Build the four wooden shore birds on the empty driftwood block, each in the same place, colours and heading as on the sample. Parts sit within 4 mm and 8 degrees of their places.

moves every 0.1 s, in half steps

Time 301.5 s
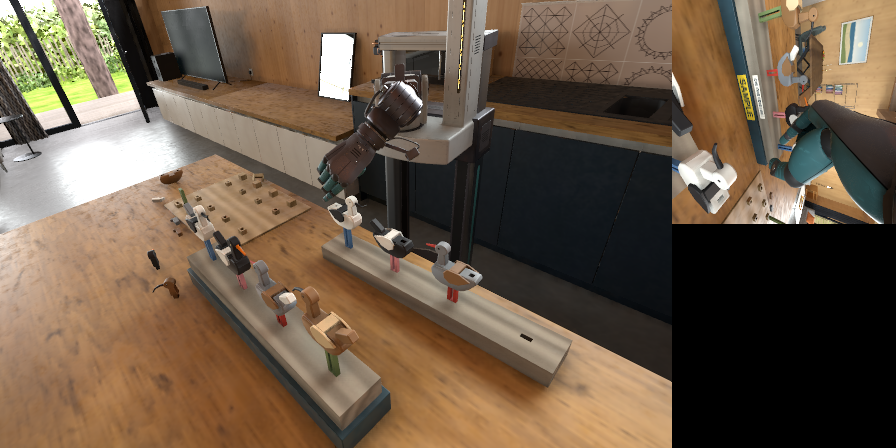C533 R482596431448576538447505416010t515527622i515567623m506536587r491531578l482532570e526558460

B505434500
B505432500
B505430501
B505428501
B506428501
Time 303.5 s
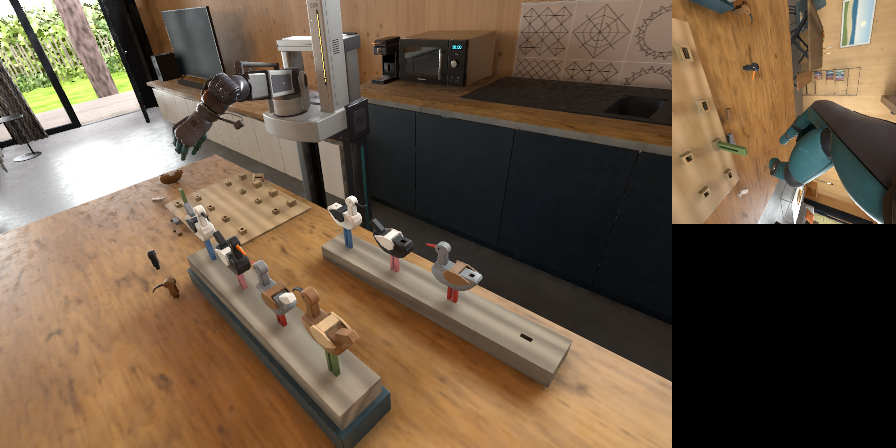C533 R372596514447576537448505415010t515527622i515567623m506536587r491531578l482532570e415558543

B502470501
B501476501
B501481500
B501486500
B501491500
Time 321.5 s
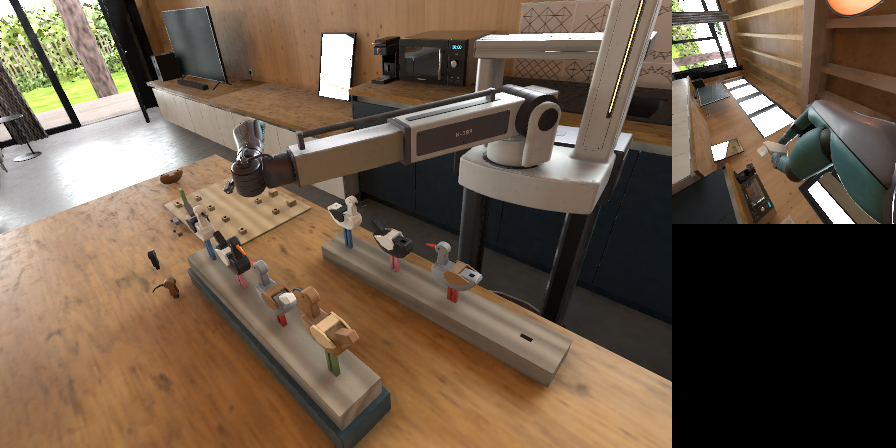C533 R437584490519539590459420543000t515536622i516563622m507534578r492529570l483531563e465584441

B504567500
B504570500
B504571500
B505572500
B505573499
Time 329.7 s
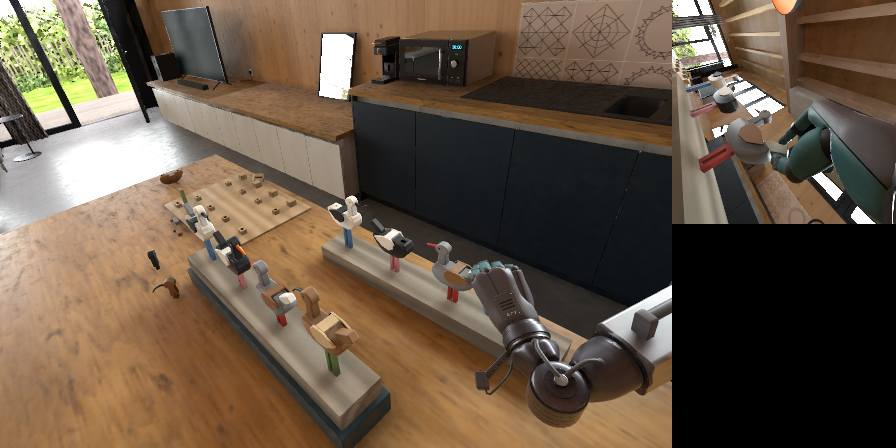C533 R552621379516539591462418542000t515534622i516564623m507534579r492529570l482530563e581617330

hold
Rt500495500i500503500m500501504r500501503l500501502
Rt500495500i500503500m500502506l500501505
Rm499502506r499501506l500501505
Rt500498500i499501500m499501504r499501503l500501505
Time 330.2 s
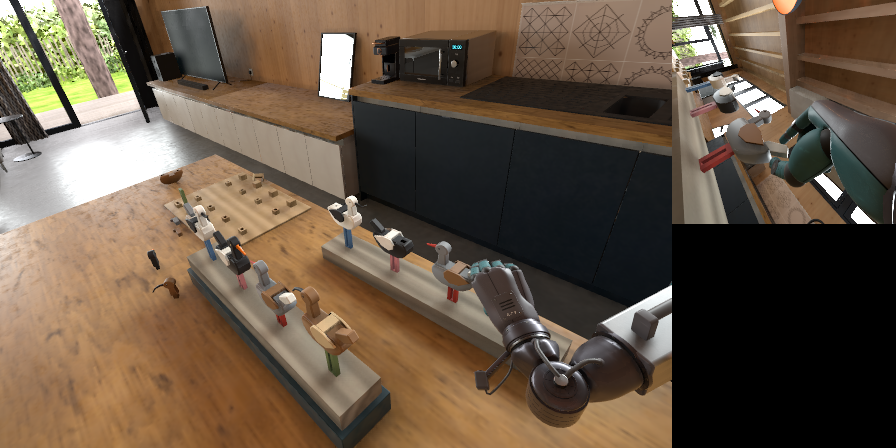C533 R552621379516539591462418542008t515529622i516568623m507535583r492530573l482531566e581617330

R498498494i499500500r500501503l500501502
R499496488m500500502r500501502l500501502
R497494484l500501502
R495492482
R495490478
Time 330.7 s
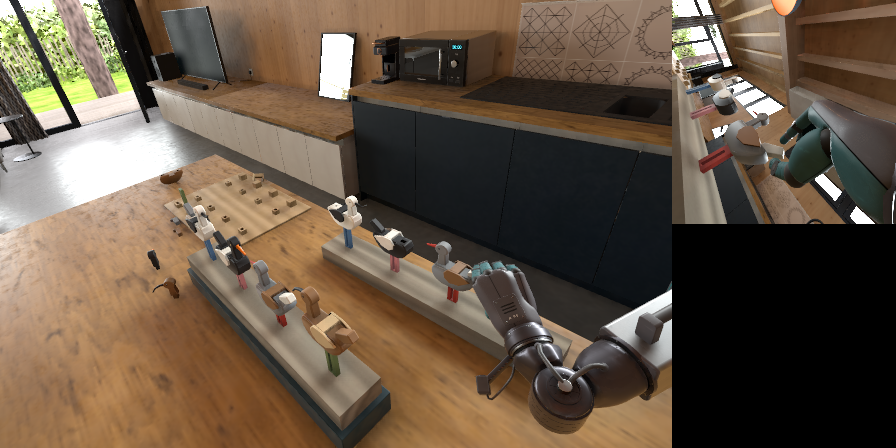C533 R552620376516539591462418542010t515528622i515568623m506536587r491532578l482532570e581616327

R496488474
R496490476
R497494486
hold
hold
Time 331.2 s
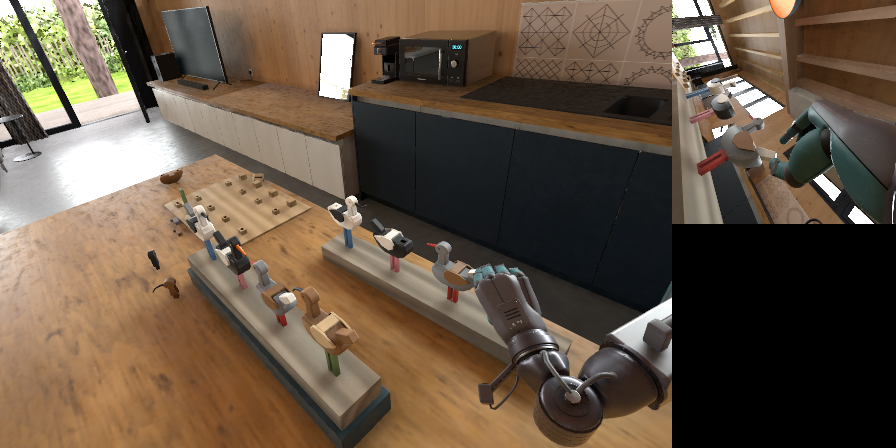C533 R551618372516539591462418542010t515528622i515568623m506536587r491532578l482532570e580614323

hold
Rt500498500i500502500
Rt500491502i500511501m499506511
Rt500478502i504523499m499522526
Rt500469500i507529497m498552534
Rt501474499i507523496m500559524
Rt500482498i505514497m501540510
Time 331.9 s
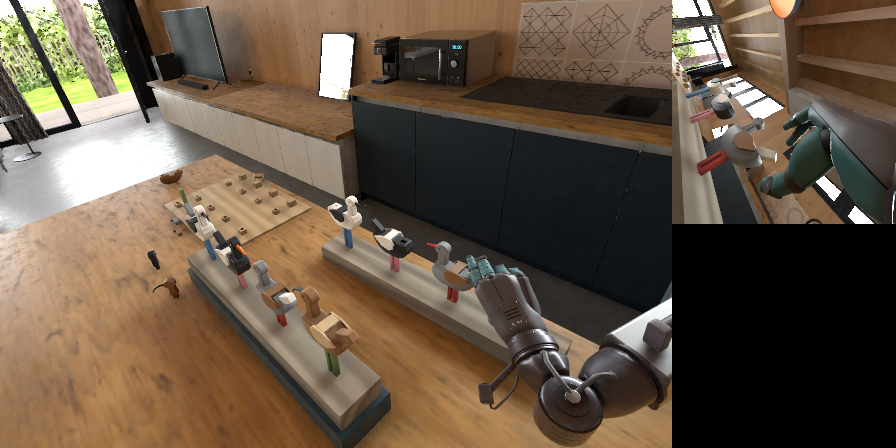C533 R551618372516539591462418542065t515502624i520594622m505571620r491532578l482532570e580614323

Ri503506498m502523500
hold
hold
R494488502496494498500t500504500i500497501m500495500
R488474503494486496500t500507500i500493502m500491500
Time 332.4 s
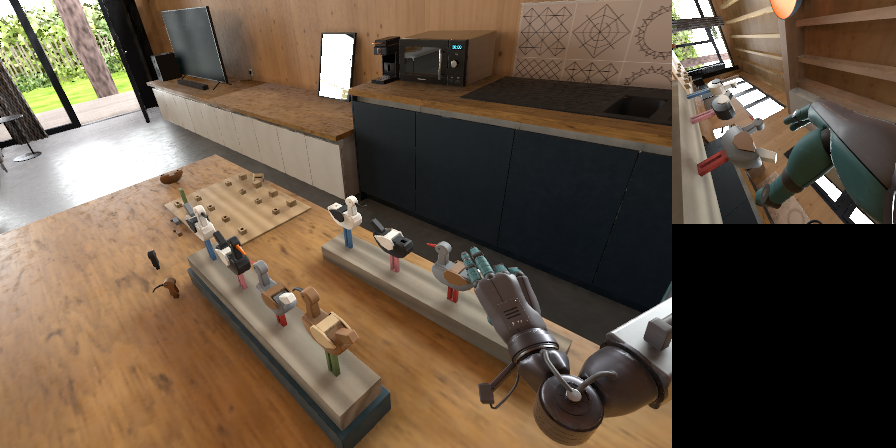C533 R551617372515539591462418542093t515490622i524603619m506604623r491532578l482532570e581613324

R484464503490480493500t500510500i500491503m500488500
R480456503489476491500t500510500i500491503m500489500
R478452505489474491500t500510500i500492502m500489500
R476450506489472491500t500510500i500491501m500489500
R476452506489472489500t500510500i500490501m500489500
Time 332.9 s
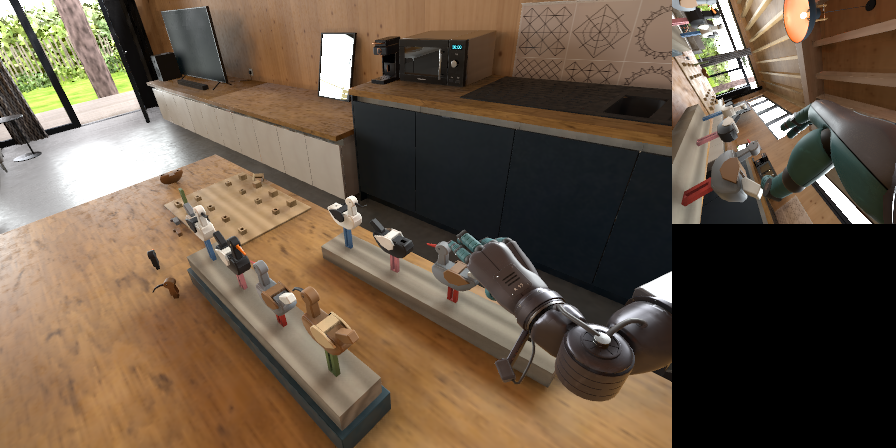C533 R544605373498549587445426540067t515506622i524589623m506585623r491532578l482532570e587596328

R478456505491474489500t500508500i500489500m500489500
R482462505493478491500t500507500i500489500m500489500
R486470503494484494500t500506500i500491500m500489500
R492484501496490498500t500507500i500491500m500494500
Rt500507500m500495500
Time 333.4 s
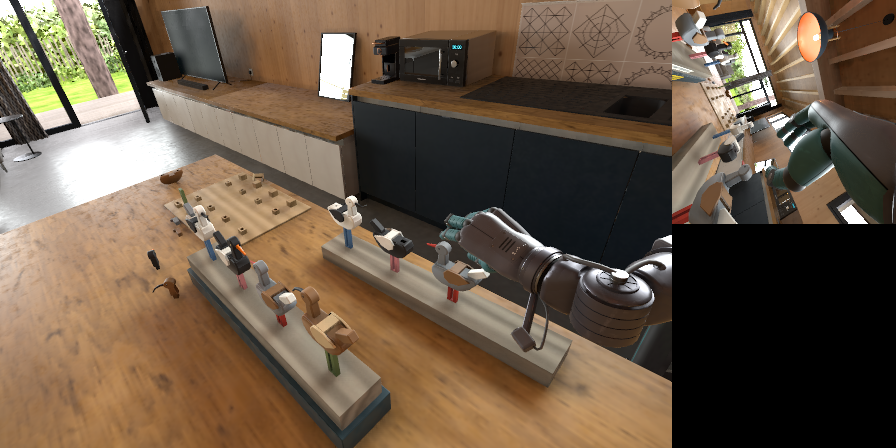C533 R539596375488555582434434534039t515517623i524573623m506569623r491532578l482532570e591585333

Rt500508500i500493500
Rt500508500
hold
Rt500502499i500498500m500499500
Rt500503500i500499500 B500498500
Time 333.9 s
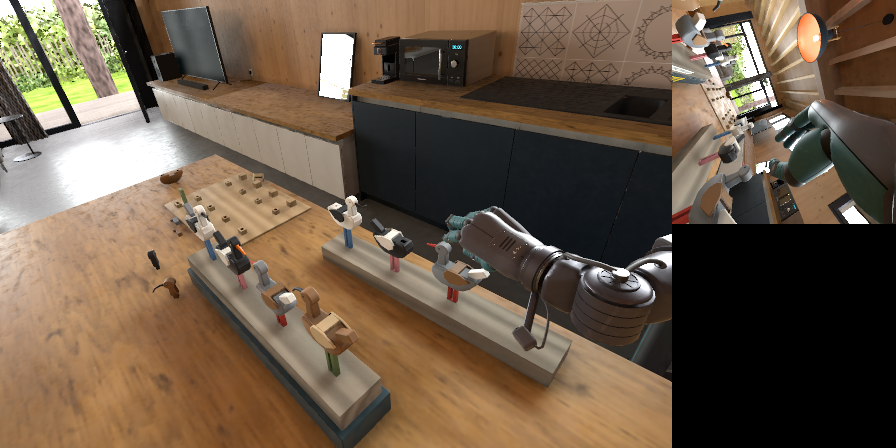C533 R540596375487555582434433534024t515527622i524566623m506566623r491532578l482532570e591585333

Rt500502500 B500493500
Rt500502500i500501500 B500488500
Ri500501500m500501500 B500483500
B499478500
B499473500
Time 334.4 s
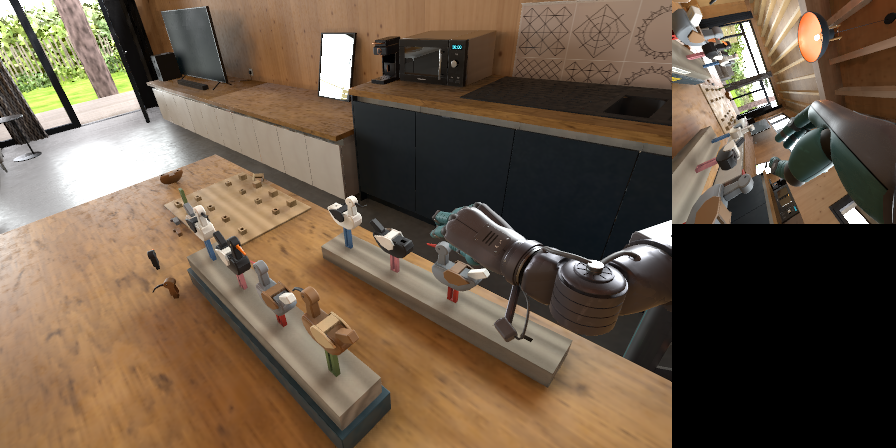C533 R535596378487555582434433534022t515529622i524566623m506566623r491532578l482532570e585585338

B499468499
B499464499
B500459500
B500455500
B499451500
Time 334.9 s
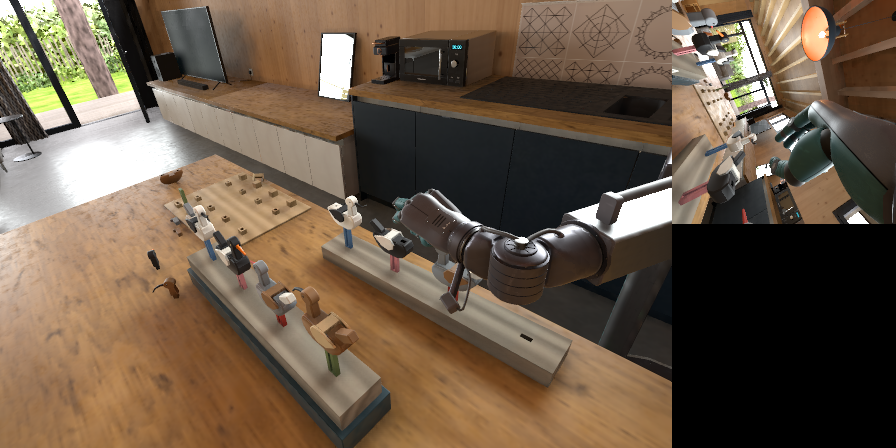C533 R519596394487555582434433534022t515529622i524566623m506566623r491532578l482532570e570585353

B499448500
B499444499
B498442499
B498440500
B499437500
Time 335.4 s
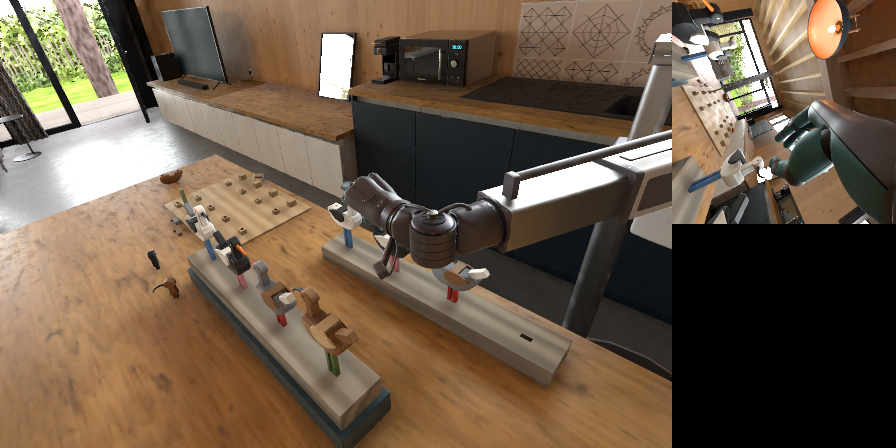C533 R496596415487555582434433534022t515529622i524566623m506566623r491532578l482532570e547585374

B499435499
B499433499
B499433500
B498432500
B498431499
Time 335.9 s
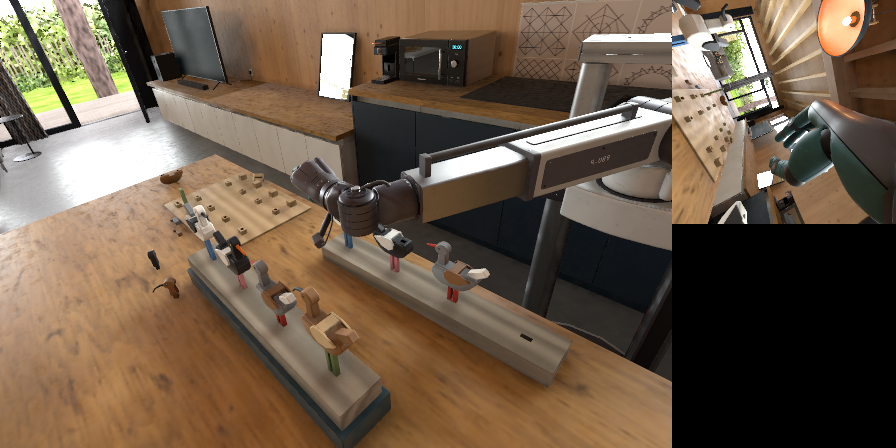C533 R468596440487555582434433535022t515529622i524566623m506566623r491532578l482532570e519585399

B499432499
B499431500
B499432500
B499434499
B498434499
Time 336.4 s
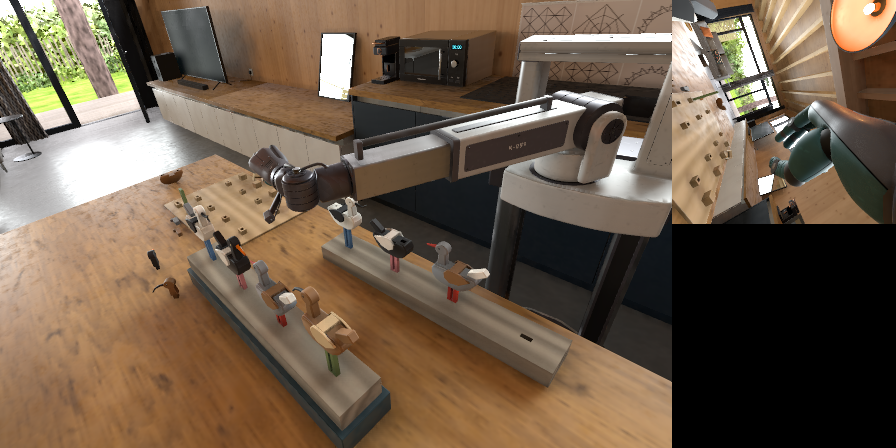C533 R440596466488555582434433535022t515529622i524566623m506566623r491532578l482532570e491585425

B498436499
B499439500
B499442500
B499444499
B499447499
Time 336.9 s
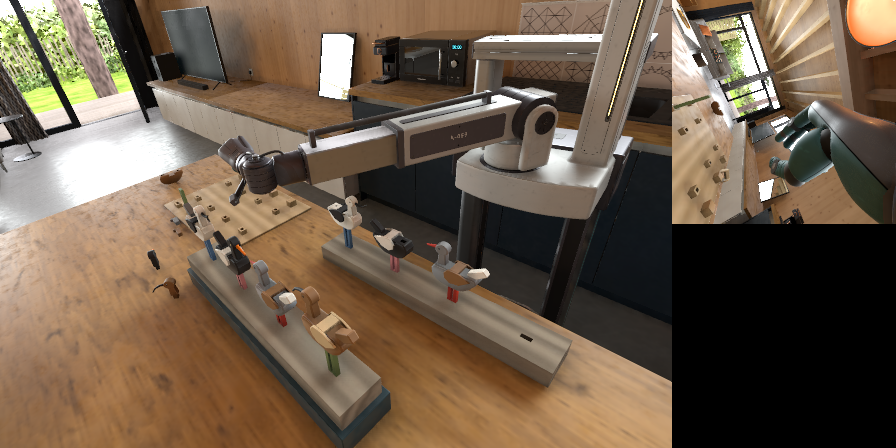C533 R416596489488555582434433535022t515529622i524566623m506566623r491532578l482532570e467585447

B499452500
B499455500
B499460500
B499464500
B499468500
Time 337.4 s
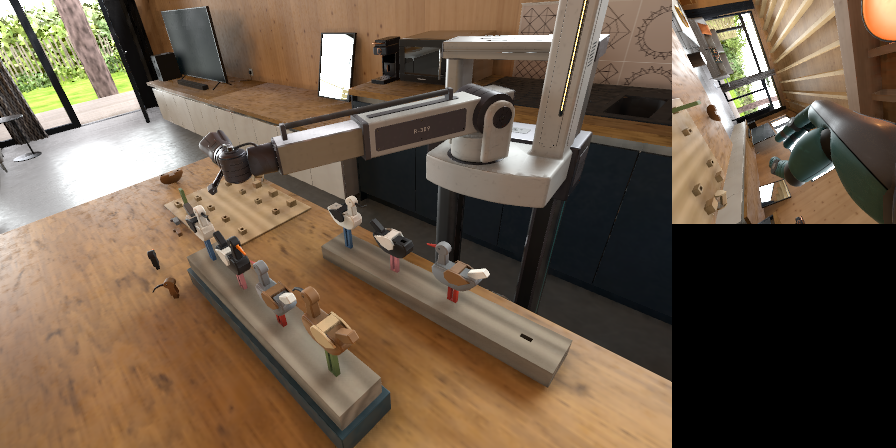C533 R398596506488555582434433535022t515529622i524566623m506566623r491532578l482532570e449585464

B500473499
B500477499
B500482500
B500488500
B500493500
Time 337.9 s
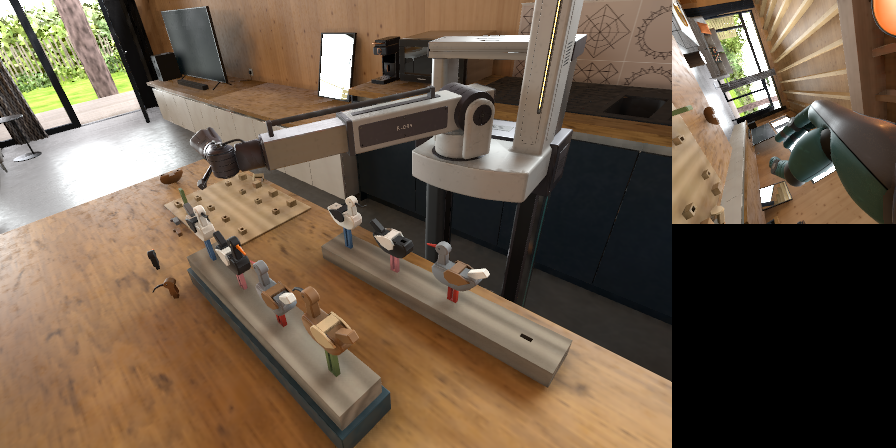C533 R390597514488555582434433535022t515529622i524566623m506566623r491532578l482532570e441585472

hold
hold
R494502498498492496500
R486508501495484492500
R480512503493478489500
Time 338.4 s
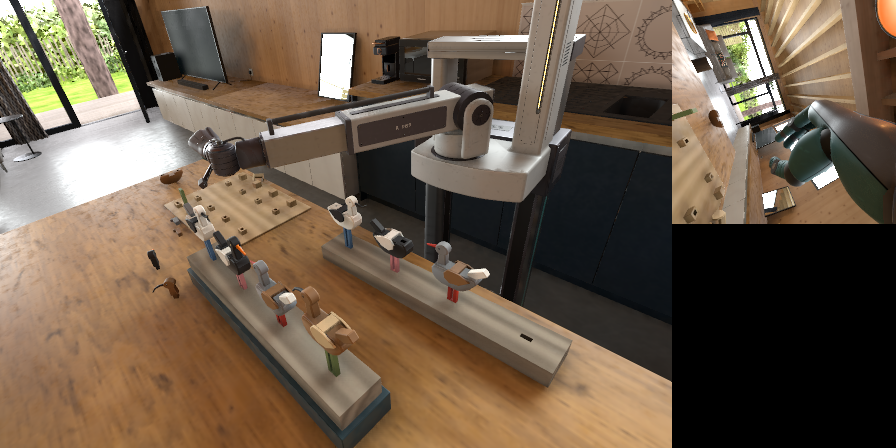C533 R388597514485557581430436532022t515529622i524566623m506566623r491532578l482532570e441584474

R474514502491472487500
R472514504491468485500
R472516504493466484500
R472516504493468484500
R472514502493468482500
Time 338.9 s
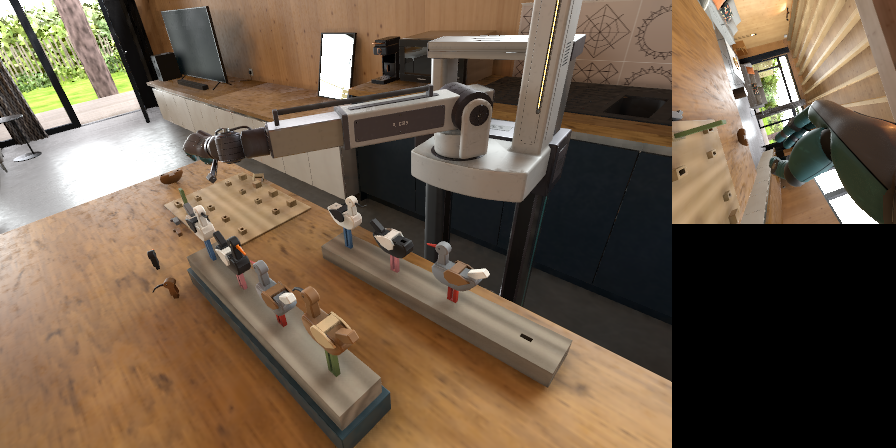C533 R380602515473566570415449515022t515529622i524566623m506566623r491532578l482532570e443581484

R470514504495466482500
R470516504495466484500
R470516504497468482500
R470516504499468482500
R470516504499466482500
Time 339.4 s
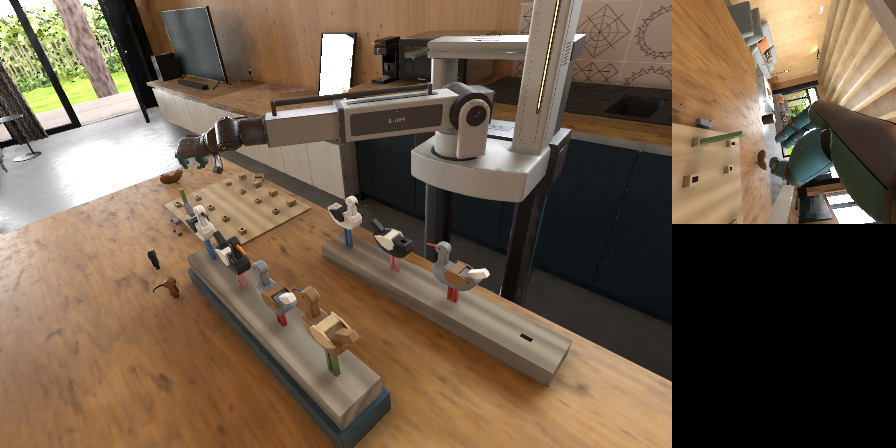C533 R371607516465573559407465488022t515529622i524566623m506566623r491532578l482532570e440578496

R470516504499466482500
R470516504501468482500
R470516504503468482500
R470516502503468482500
R470516502503468482500
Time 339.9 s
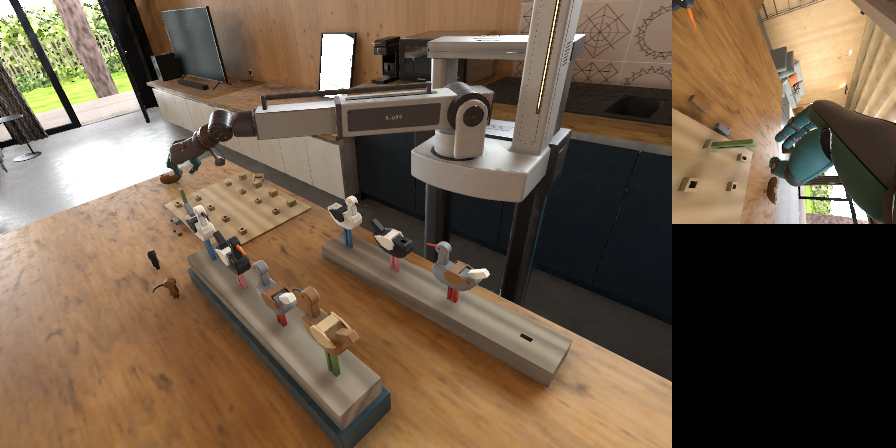C533 R364611516462578550410480462022t515529622i524566623m506566623r491532578l482532570e431576507

R468516502505468482500
R470516504507468482500
R474514502507472486500
R478514501505478488500
R486520499505484492500
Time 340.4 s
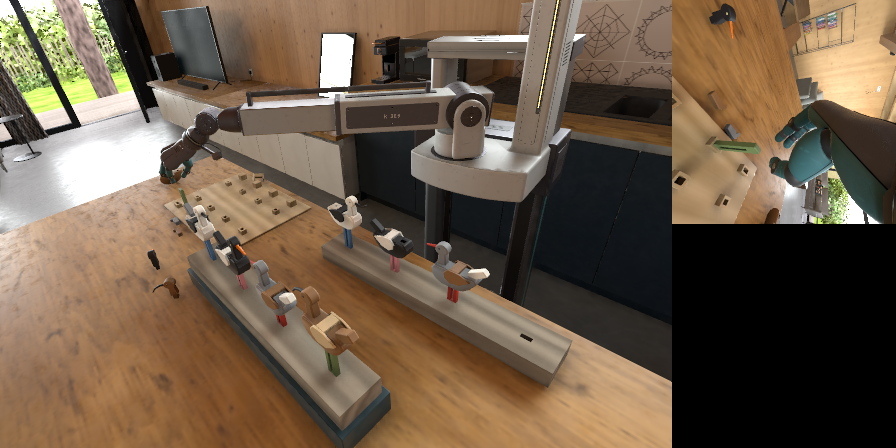C533 R356615517461581544422496438022t515529622i524566623m506566623r491532578l482532570e420574515

R492524499502490496500
R496516498
hold
hold
hold
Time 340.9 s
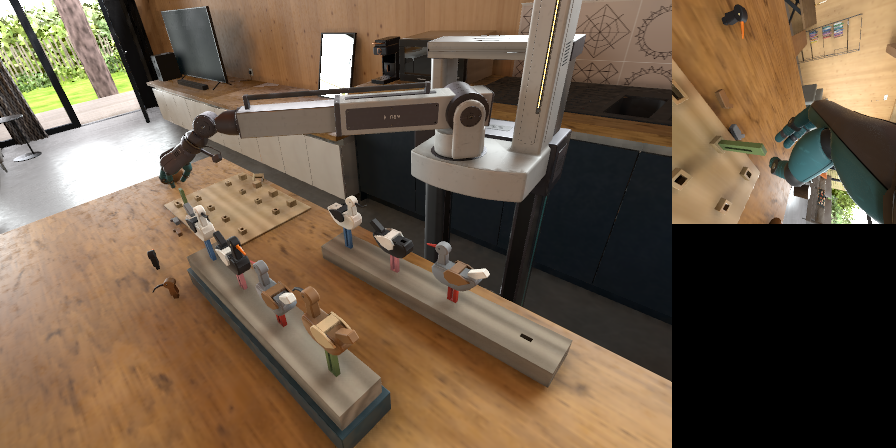C533 R354619517461581543426499433022t515529622i524566623m506566623r491532578l482532570e418577516

R500518498500500498500
R500536500
R500538500
R500528498
R500522498
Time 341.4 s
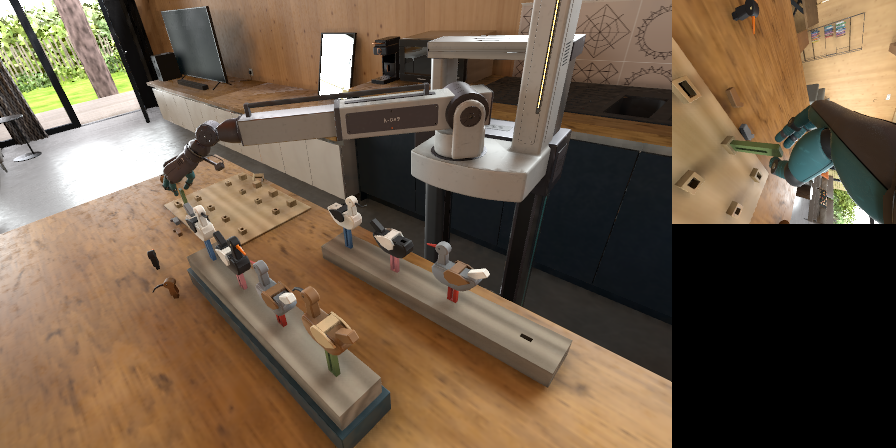C533 R355627517461582543426500433022t515529622i524566623m506566623r491532578l482532570e418583517

R500520498
hold
R500502498
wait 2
Rt500504500i500495500m500496500
Rt500505500i500493499m500494500
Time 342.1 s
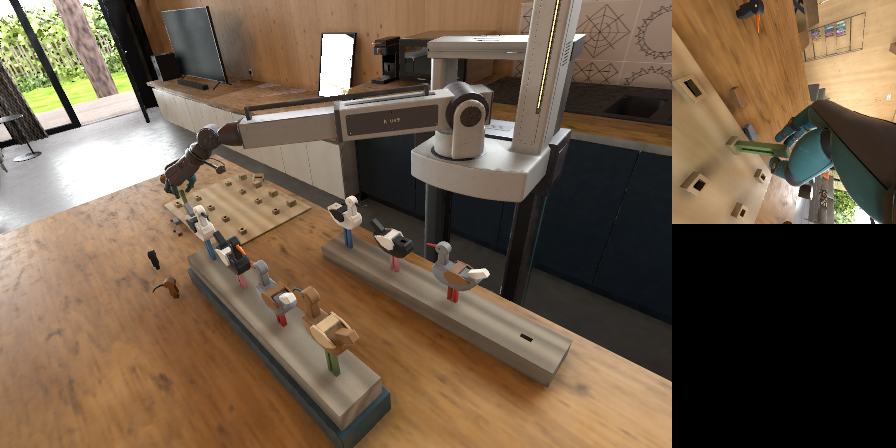C533 R355629517461582543426500433021t515530622i524565623m506566623r491532578l482532570e418585517

Rt500505500m500494500
Rt500505500i500496500m500494500
Rt500504500i500497500m500494500
Rt500504500m500494500
Rt499500500i500495499m500499500
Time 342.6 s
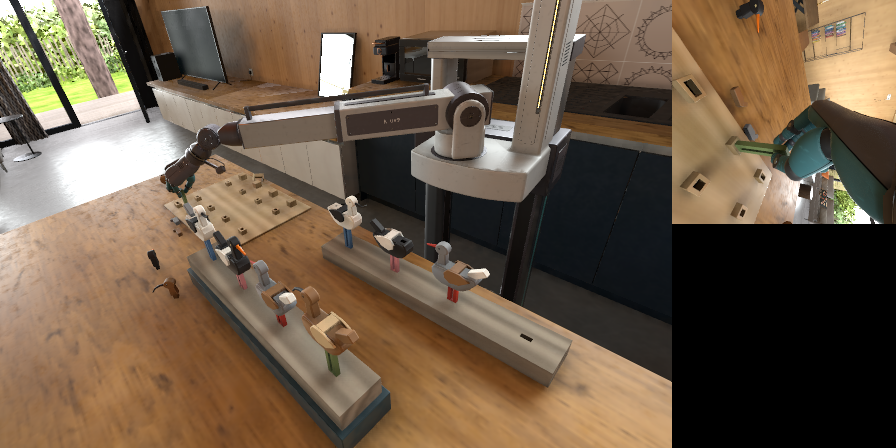C533 R355629517461582543426500433007t515536623i524558622m506557624r491532578l482532570e418585517

Ri500495499m500500499
Rt500504499i500499500m500496499
Rt501510497i499499500m500494498r500499498l501500499
Rt502515495i499497499m499493497r500499496l501499496
Rt502516494i499495498m499492496l502499496
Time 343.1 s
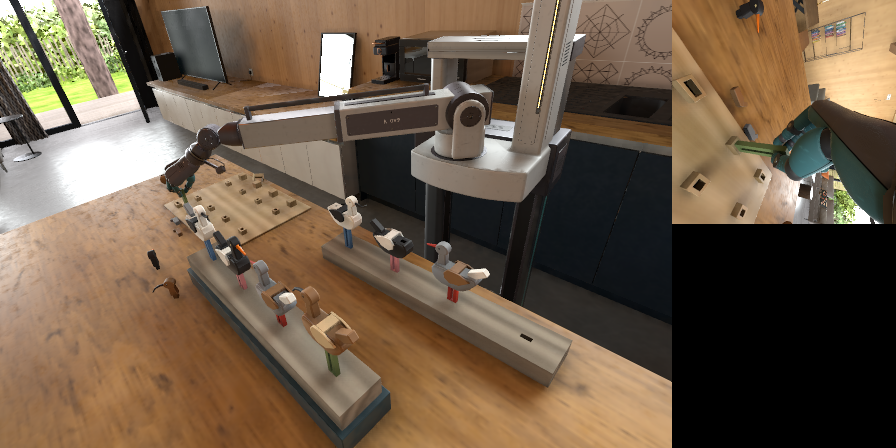C533 R355629517461582543426500433005t515536623i524557622m507556624r491531577l482532569e418585517

Rt502514494r500499496l502499496
R500494498t501512496i499495499r500499496l502500496
R500486498t501510496i499496499m500493497r500499496l501499496
R500480498r500499496l501499496
R500476498t501509497i499497499m499494498r500499496l500500497
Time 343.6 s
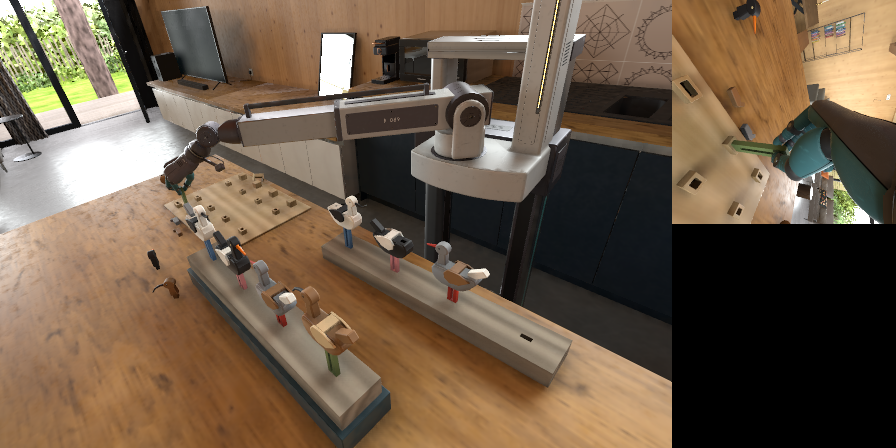C533 R355627518461582543426500433005t515536622i524556622m507556623r492530571l484530562e418583517

R500470496r500499496
R500462496t501509497r500499496l500501499
R500466498i499498499r500500497
Rt501509497l500500501
Rr500501498
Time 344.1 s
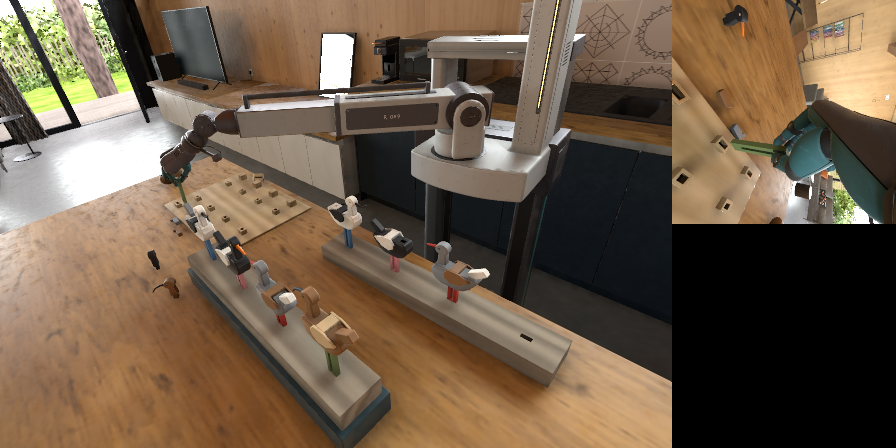C533 R355619517461582543426500433005t515536623i523557622m506555624r492529568l483531559e418577516

Rt500508497
R500498498m500496497l501500502
R511496489r500500499
R532494474m500496498
R555490460502500500500
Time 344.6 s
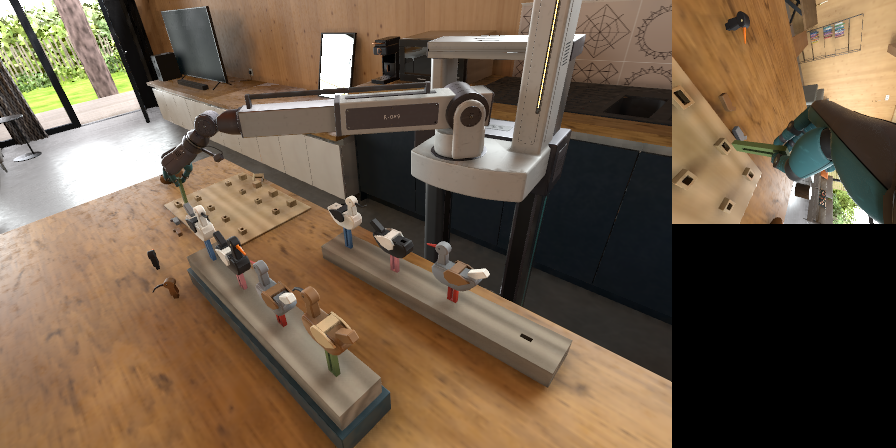C533 R358619515461582543426500433005t515536622i523557622m506555623r492529568l483531560e421576514

R572488449
R582486439
R586486436500498498500
R586486436
R586486436
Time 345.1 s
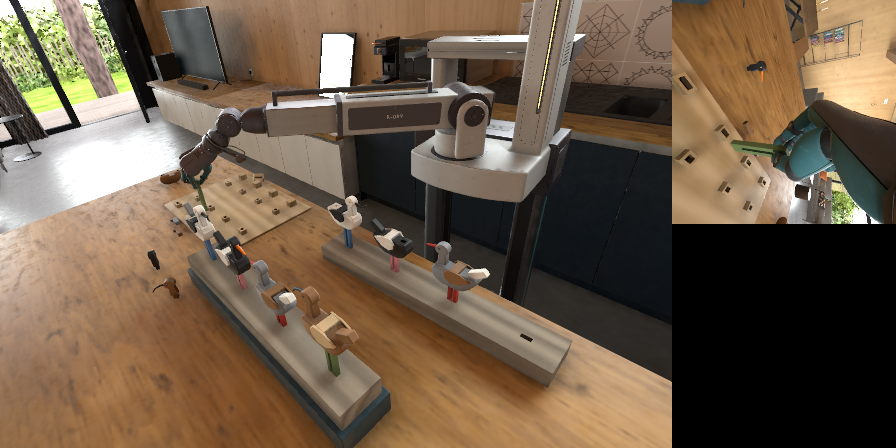C533 R380615499461581543427500432005t515536622i523557622m506555623r492529568l483531560e443573501

R586486436
R589486434500498498500
R586486436
R584486435500498498500
R583486431
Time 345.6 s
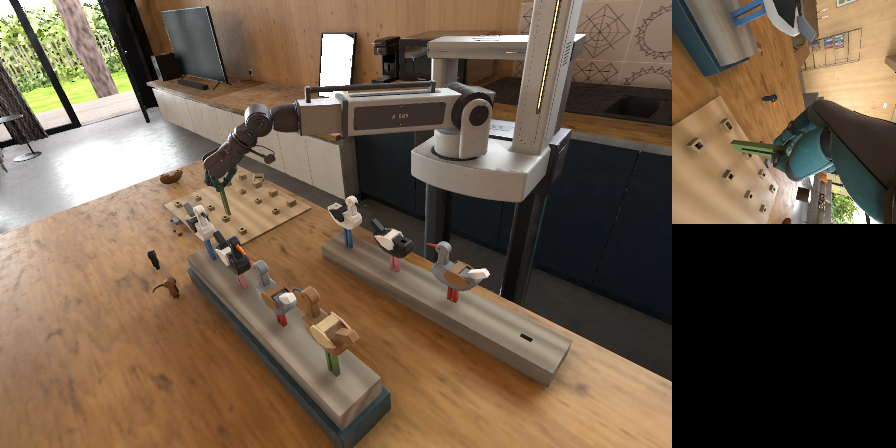C533 R404611482460581543427501431005t515536622i523557622m506555623r492529568l483531560e466570488

R581486429502498498500
R571486421
R556486411
R548486403
R547488401500498498500
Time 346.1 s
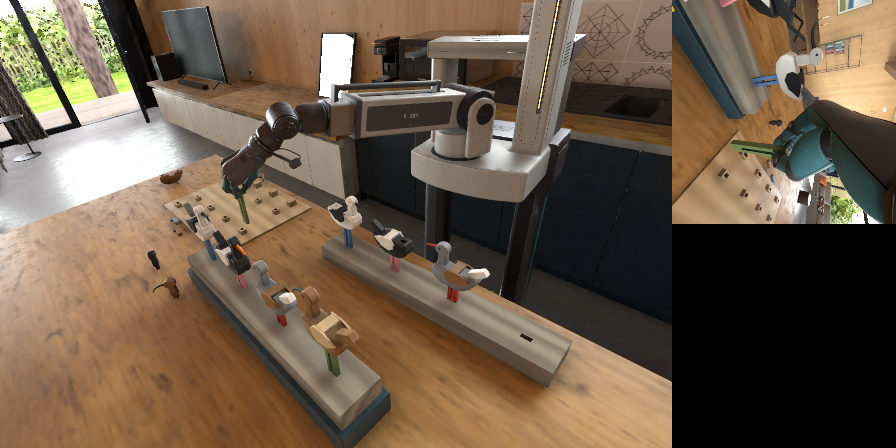C533 R423606459460581543428502431005t515536622i523557622m506555623r492529568l483531560e483567470

R548488405
R552486407
R558486408500498498500
R560486412
R564486416
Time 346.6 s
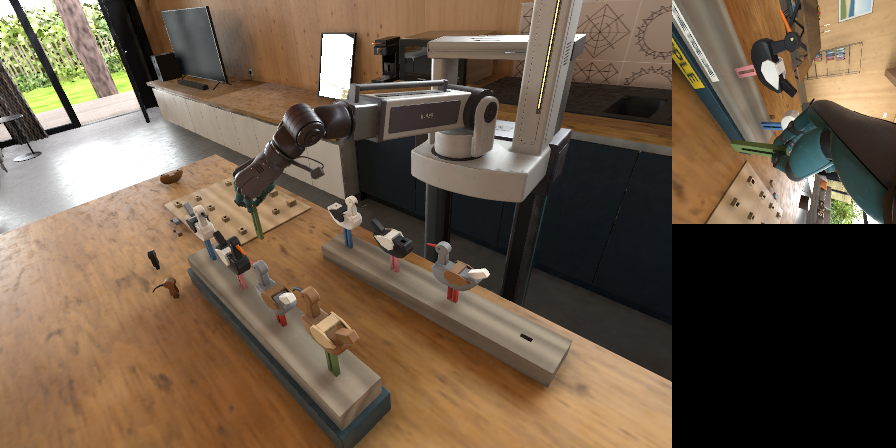C533 R439602434460581543429503430005t515536622i523557622m506555623r492529568l483531560e495563449

R567486420500498500500
R571486423t499507498i500498500m500494498r499500499
R575486425498498498500
R579486429
R581486433500498498500
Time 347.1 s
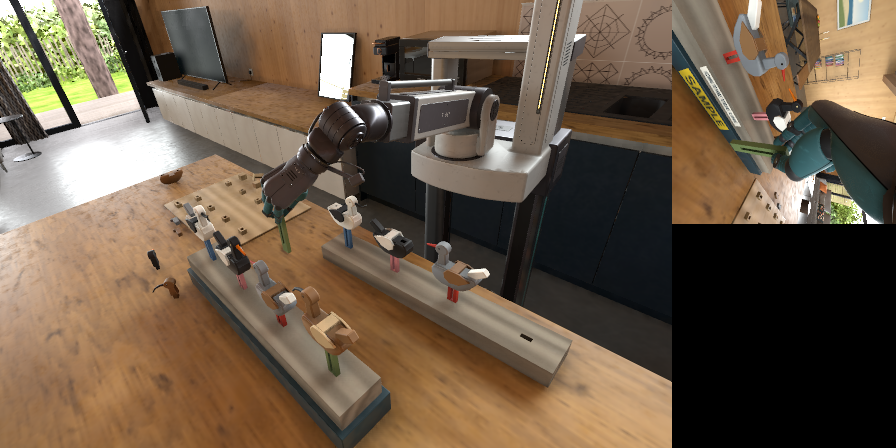C533 R459598413459581542430502429006t515535623i523557622m506555624r492529568l483531560e512560433

R582488435
R586488440
R590486446500498498500
R591486450
R591486454
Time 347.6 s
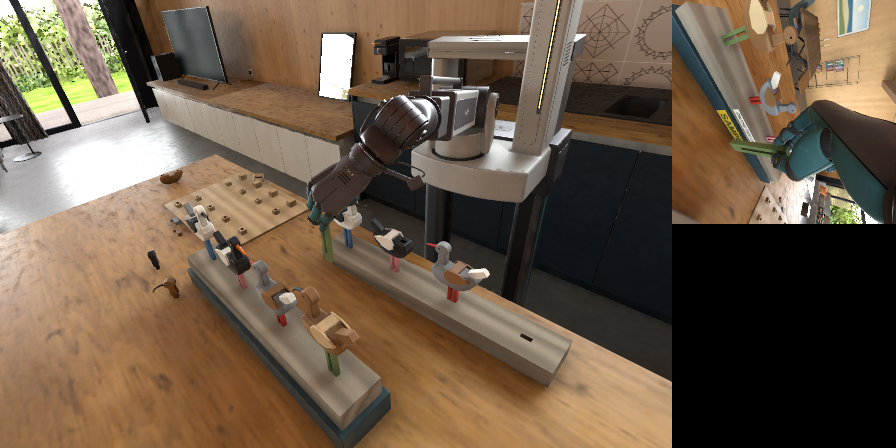C533 R484594397459581542431503428006t515535623i523557622m506555624r492529568l483531560e532557420

R595486458
R597486462500498498500
R596486466
R598486470
R600486477502498498500
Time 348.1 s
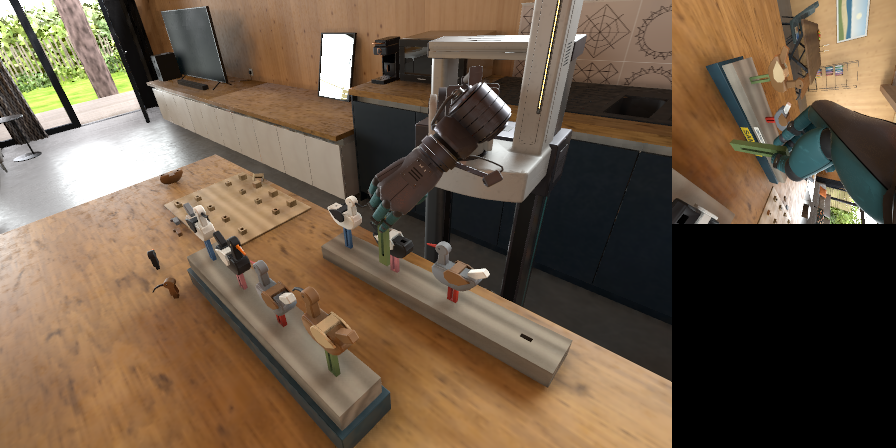C533 R512590387458581542432503427006t515535623i523557622m506555624r492529568l483531560e555553412

R601486481
R601486485
R601488483500500496500
R602492477502498496500
R597498464
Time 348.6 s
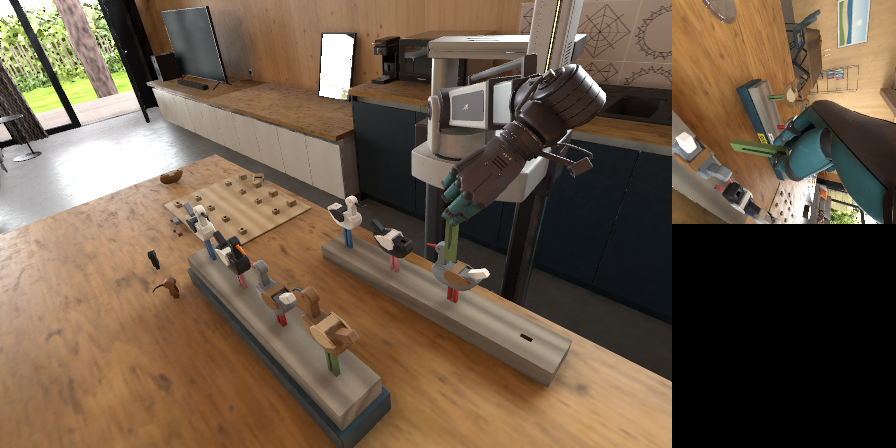C533 R542587381458581542433504426006t515535623i523557622m506555624r492529568l483531560e578550407

R587510452
R576534449
R563562452500498498500
R553578459
R549584463
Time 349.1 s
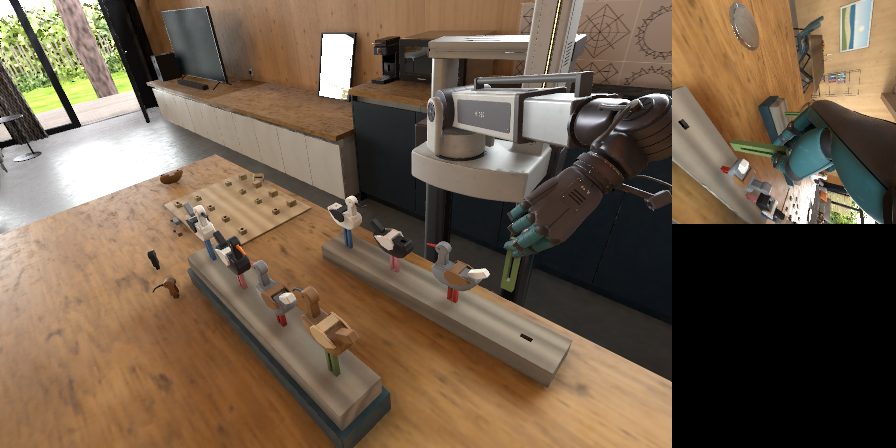C533 R563599369458580542434504425006t515535623i523557622m506555624r492529568l483531560e595559395

R542578467
R534568472
R521556481500498496500
R507544492
R498530498
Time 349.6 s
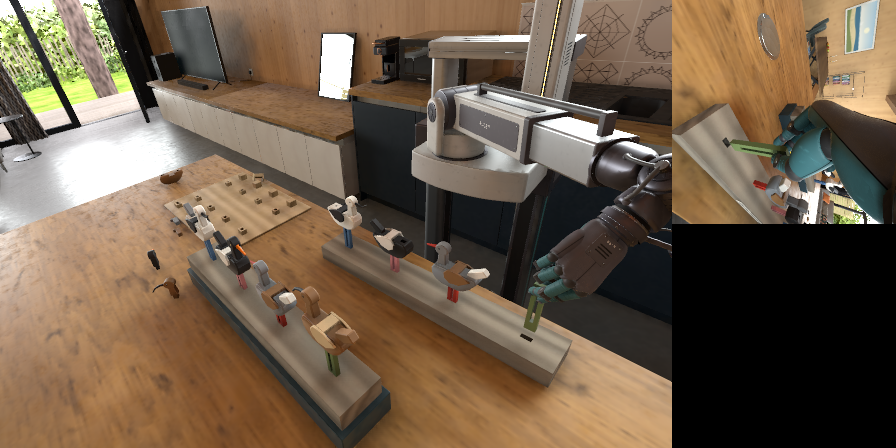C533 R571616363458580542434506425006t515535623i523557622m506555624r492529568l483531560e602574389

hold
hold
hold
hold
hold
R494500502
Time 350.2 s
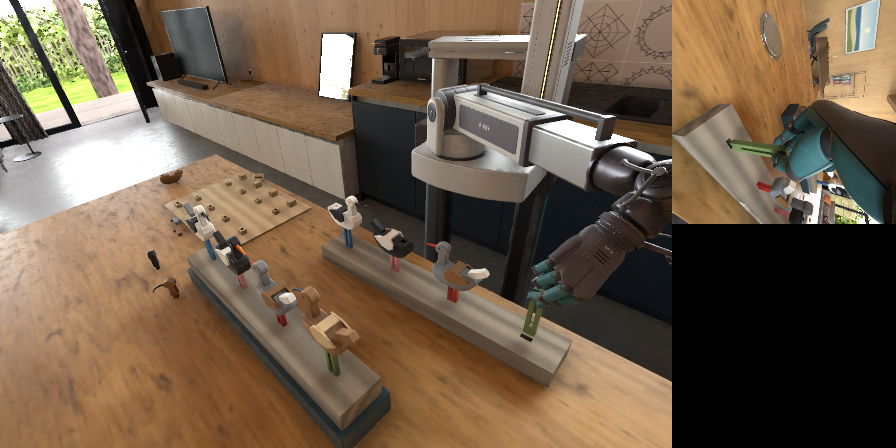C533 R571618363459581542434506425006t515535623i523557622m506555624r492529568l483531560e602575389

hold
R496500502t501508498i500499500
hold
hold
R496506500
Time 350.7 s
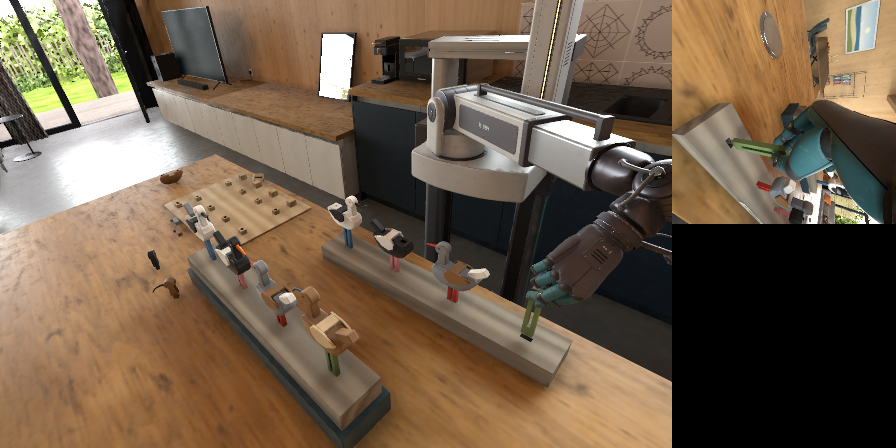C533 R571618363459581542434506425006t516536623i524557622m506555624r492529568l483531560e602575389

R496514500498502500500
hold
hold
hold
R496500500502498498500
R496500500504498496500
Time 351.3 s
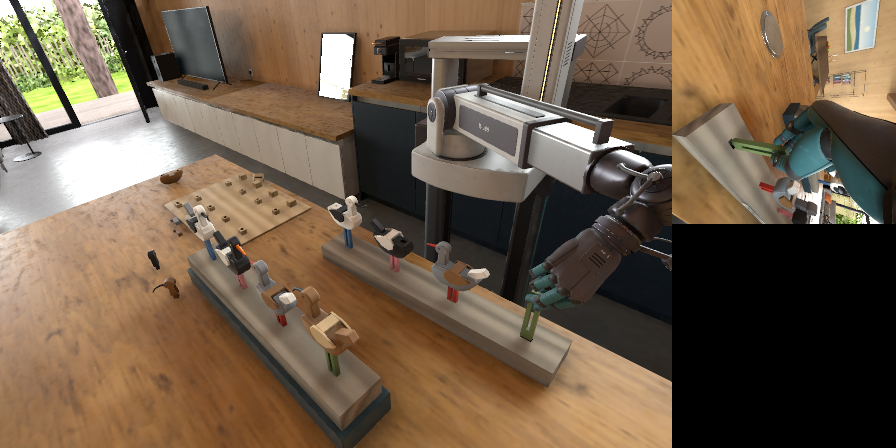C533 R570620363459581542434506425006t516536623i524557622m506555624r492529568l483531560e601576389

hold
hold
R498500500500498500500
R498500500500498498500
Rt499507497
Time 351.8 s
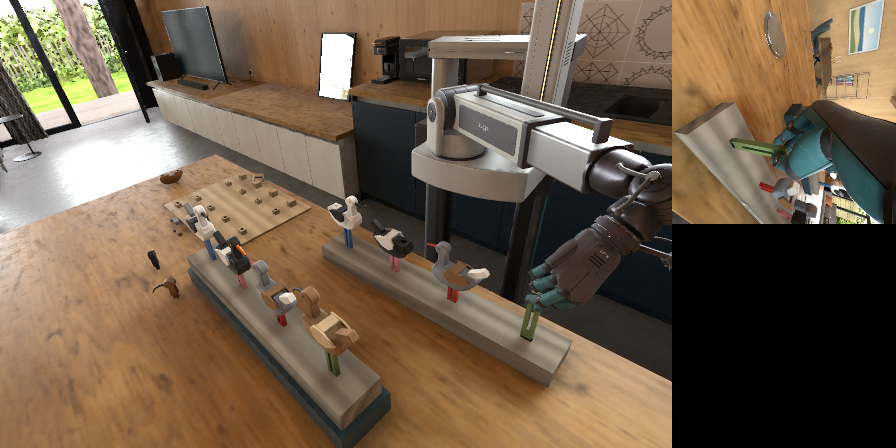C533 R571620363460581542435508424006t516536623i524557622m506555624r492529568l483531560e601576389

hold
hold
R498500500
R498502500
R498504500
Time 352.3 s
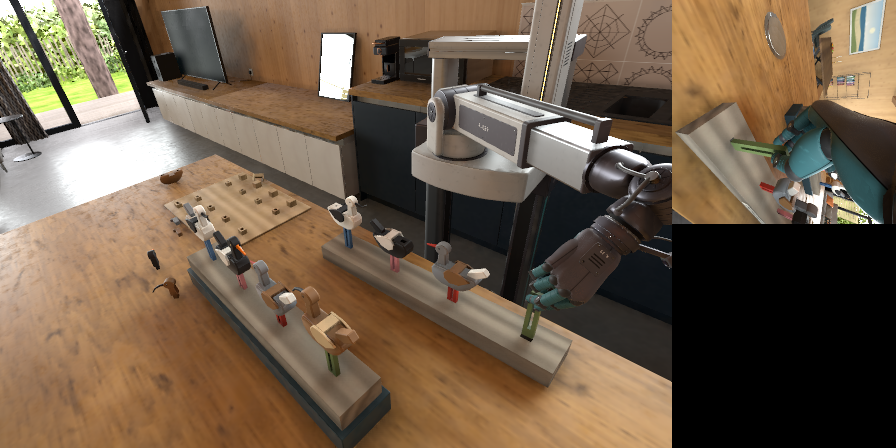C533 R571620363460581542435508424006t515536622i524557622m506555624r492529568l483531560e601576389

R496506500
R496508500
R496508500
hold
hold
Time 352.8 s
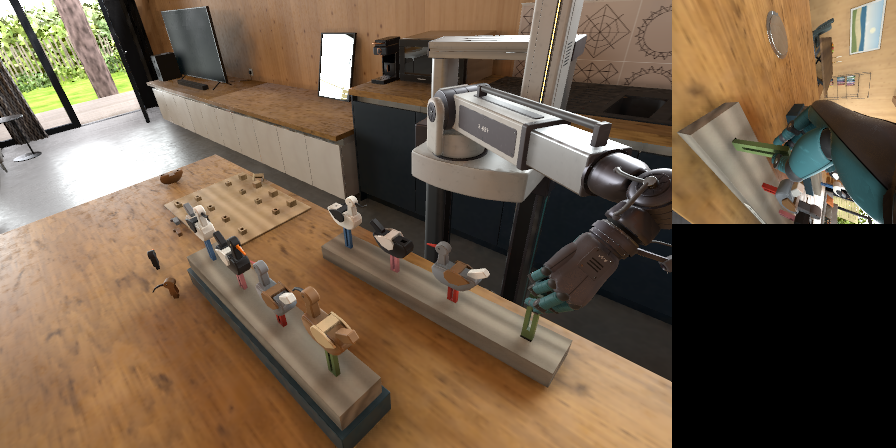C533 R570622363460581543435508424006t514536622i524557622m506555624r492529568l483531560e601577389

hold
R498496500
R498494500
R496492500
R496492500
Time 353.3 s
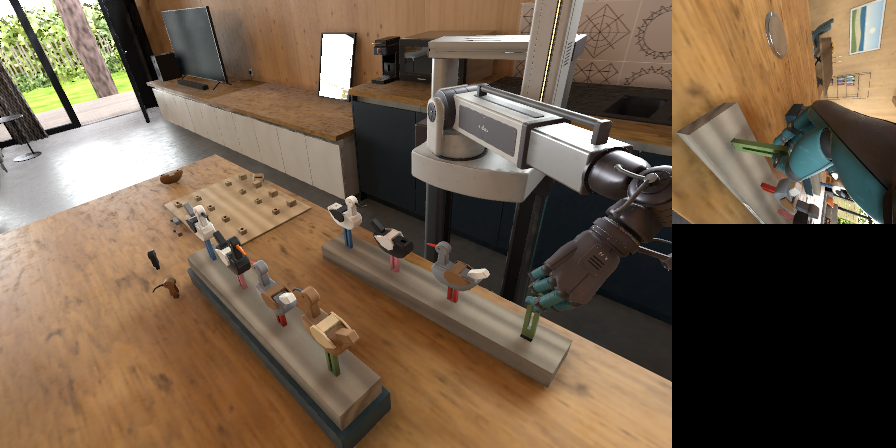C533 R570621363460581542435508424006t514536622i524557622m506555624r492529568l483531560e601577389

hold
R498498500
hold
Rt502507498i500498499
hold
R496502500500498502500
